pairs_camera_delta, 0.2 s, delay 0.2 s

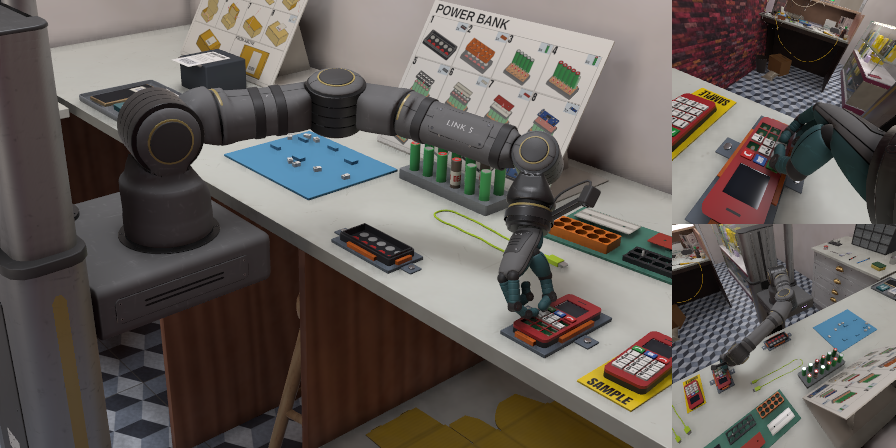R 265 120 1172, 36 93 6, -79 34 -50, 0, tips 14 29 91, 15 46 92, 6 37 58. Base. Camera 640, 0 -90 -44

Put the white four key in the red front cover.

position x=+1 y=+1 z=+1 rotation rx=-6.8 ry=-0.2 rz=+0.7 grip=-1 thumb thumb_x=+0 thumb_y=+3 thumb_z=-1 index index_x=+0 index_y=-3 index_z=-1 middle middle_x=+0 middle_y=+0 middle_z=+0 | base forward=+0 left=+0 turn_left=+0.0
